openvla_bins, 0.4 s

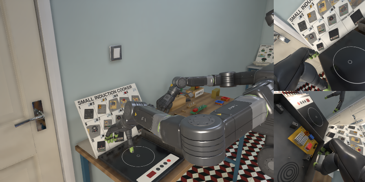R 154 149 1196, -16 86 48, -71 24 -66, 15, tips 15 26 124, 16 66 125, 6 45 62, -11 43 56, -22 42 51. L -62 229 868, 2 95 32, 70 22 -68, 96, tips 15 12 123, 21 -106 124, 4 -106 125, -13 -107 122, -28 -104 102. Base. Camera 627, -2 -95 -32

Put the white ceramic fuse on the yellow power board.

79 155 100 128 128 128 1 128 128 128 128 128 128 128 128 128 128 128 128 128 128 128 128 128 128 128 128 128 255 128 128 128 128 128 128 128 128 128 128 128 128 128 128 128 128 128 128
